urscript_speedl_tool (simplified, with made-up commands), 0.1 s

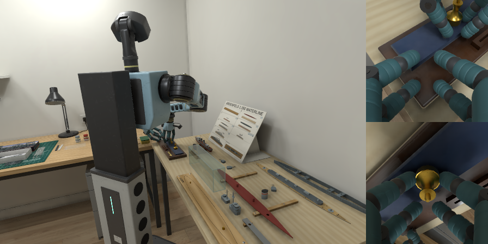R -127 494 1346, -11 99 4, -36 0 -93, 20, tips 19 -17 132, 19 19 132, -19 13 131, -19 -13 131. L -193 491 1415, 77 57 -29, -35 0 -94, 13, tips 19 15 131, 19 -15 131, -19 -15 131, -19 15 131. Base. Camera 537, -2 27 96, 100 6 0

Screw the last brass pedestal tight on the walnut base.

right: speedl(in_tool([0.006, -0.040, 0.006, 0.29, 0.05, 2.21]), a=5)
right: rq_move(245)
right: set_thumb([0.000, 0.120, -0.039])
right: set_index([0.000, -0.167, -0.067])
right: set_middle([0.000, -0.168, -0.071])
right: set_ring([0.000, 0.154, -0.072])
left: speedl(in_tool([0.000, 0.000, 0.000, 0.00, 0.00, 0.00]), a=5)
left: rq_move(224)
left: set_thumb([0.000, 0.000, 0.000])
left: set_index([0.000, 0.000, 0.000])
left: set_middle([0.000, 0.000, 0.000])
left: set_ring([0.000, 0.000, 0.000])
set_base([0.000, 0.000, 0.00])
